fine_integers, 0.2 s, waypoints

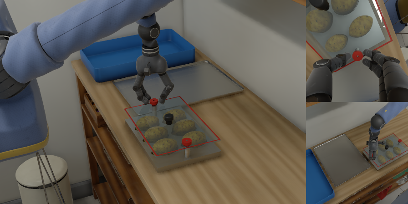R 573 -30 92, 1 0 -100, -82 57 0, 34, tips 0 -29 177, 15 27 178, -15 28 178. Base. Camera 68 -1606 958, 27 84 -47, 94 -33 -6
57289,-2968,9170,-14522,27756,-3,3396,0,-2886,17679,1517,2743,17794,-1517,2776,17794,0,0,0

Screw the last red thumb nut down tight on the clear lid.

57410,-2930,9197,-19842,24288,-42,3368,0,-2864,17605,1517,2717,17782,-1517,2757,17807,-1,2,3
